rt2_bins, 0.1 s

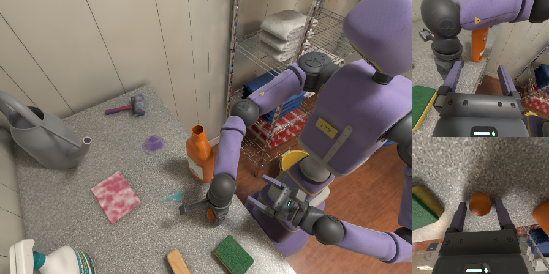R 468 -52 20, 13 -2 -99, -14 -99 0, 54. L 353 -3 147, 30 -94 -13, -95 -31 0, 68. Camera 595 127 711, -31 -51 -80, -84 55 -2

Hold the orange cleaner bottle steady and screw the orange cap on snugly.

0 128 128 128 128 128 128 54 128 128 128 128 128 128 0
